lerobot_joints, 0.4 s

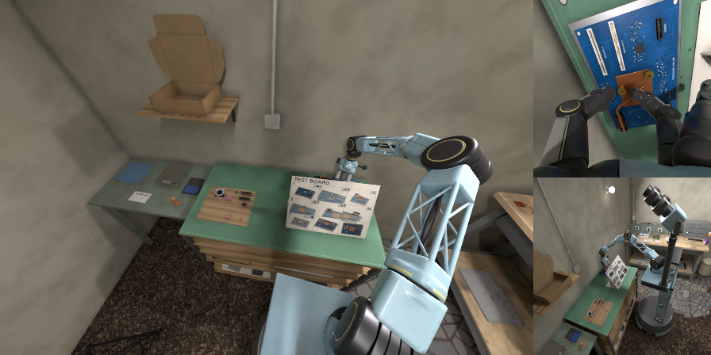R joints 26 66 42 76 -47 56 -144, 866 -41 892, 0 0 -100, -98 20 0, 22, tips 0 -23 176, 30 125 157, 0 21 178, -30 124 157. Torso joints 590. Base. Head 15 48. Camera 16 224 1740, 65 17 -74, 26 -97 0
{"j1.pos": 26.4, "j2.pos": 66.1, "j3.pos": 42.0, "j4.pos": 76.0, "j5.pos": -47.3, "j6.pos": 56.0, "j7.pos": -143.6, "grip.pos": 14, "thumb_x.pos": 0.0, "thumb_y.pos": -23.4, "thumb_z.pos": 176.0, "index_x.pos": 30.3, "index_y.pos": 124.5, "index_z.pos": 157.1, "middle_x.pos": 0.0, "middle_y.pos": 21.4, "middle_z.pos": 178.1, "ring_x.pos": -30.3, "ring_y.pos": 124.3, "ring_z.pos": 157.2, "t1.pos": 590.5, "forward.pos": 0.0, "left.pos": 0.0, "turn_left.pos": 0.0, "pan.pos": 14.9, "tilt.pos": 47.9}

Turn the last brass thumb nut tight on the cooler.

{"j1.pos": 28.5, "j2.pos": 68.6, "j3.pos": 46.5, "j4.pos": 75.7, "j5.pos": -52.2, "j6.pos": 57.9, "j7.pos": -166.5, "grip.pos": 7, "thumb_x.pos": 0.0, "thumb_y.pos": -18.3, "thumb_z.pos": 176.0, "index_x.pos": 30.3, "index_y.pos": 123.9, "index_z.pos": 157.5, "middle_x.pos": 0.0, "middle_y.pos": 15.4, "middle_z.pos": 178.1, "ring_x.pos": -30.3, "ring_y.pos": 124.4, "ring_z.pos": 157.0, "t1.pos": 591.2, "forward.pos": 0.0, "left.pos": 0.0, "turn_left.pos": 0.0, "pan.pos": 14.9, "tilt.pos": 47.9}
